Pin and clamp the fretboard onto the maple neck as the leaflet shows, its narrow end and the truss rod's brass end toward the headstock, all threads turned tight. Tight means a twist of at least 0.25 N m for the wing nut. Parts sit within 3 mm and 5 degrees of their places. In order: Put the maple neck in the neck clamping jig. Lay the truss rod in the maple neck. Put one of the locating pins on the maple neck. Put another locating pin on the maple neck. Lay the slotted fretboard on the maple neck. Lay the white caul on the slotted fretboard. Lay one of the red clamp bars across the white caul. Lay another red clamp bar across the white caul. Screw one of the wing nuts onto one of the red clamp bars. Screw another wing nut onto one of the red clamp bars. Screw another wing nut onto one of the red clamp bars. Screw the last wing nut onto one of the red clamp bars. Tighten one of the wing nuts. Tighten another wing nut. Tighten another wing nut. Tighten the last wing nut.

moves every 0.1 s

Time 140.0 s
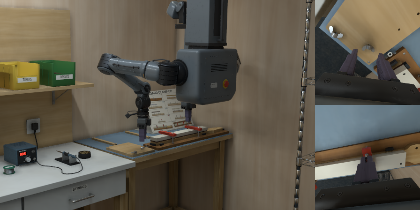C509 R551642979500600500571500570003e617542973 L480651886500600500515500599048e437540843

R498506502501500501500
hold
R500500500
hold
hold
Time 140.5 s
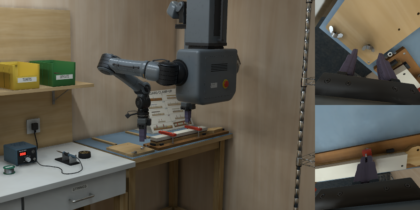C509 R550643979499600501571500570003e617543973 L480651886500600500515500599048e437540843

hold
hold
R500500499
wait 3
R500501500
R500503501
R500504501
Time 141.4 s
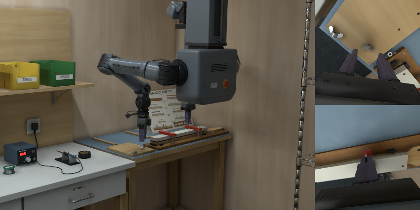C509 R550643979499600500571500570003e617543973 L480651886500600500515500599048e437540843

R500504500
R500503500
hold
R500502500500500500500
hold
hold
R500500500
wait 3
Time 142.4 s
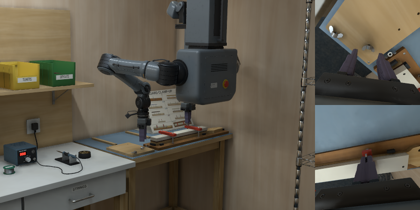C509 R550644979500600500571500570003e616543973 L480651886500600500515500599048e437540843

R500500500500500500535 L500508501
R500501501 L500517502
R499503506 L500522502499499500500
R499505513500500499500 L499523502
